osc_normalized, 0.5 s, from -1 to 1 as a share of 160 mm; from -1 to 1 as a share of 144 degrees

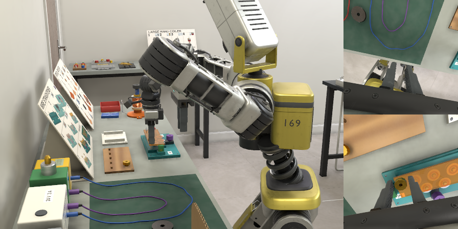R 407 -192 884, 1 0 -100, 27 -96 0, 33. L 243 98 1032, 0 0 -100, 35 -94 0, 21. Base. Camera 51 1285 1413, 18 -94 -28, -98 -18 -1

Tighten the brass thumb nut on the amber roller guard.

[0.001, -0.001, 0.000, 0.001, 0.000, 0.151, 0.92, 0.000, 0.000, 0.000, 0.000, 0.000, 0.000, 0.62, 0.000, 0.000, 0.000]
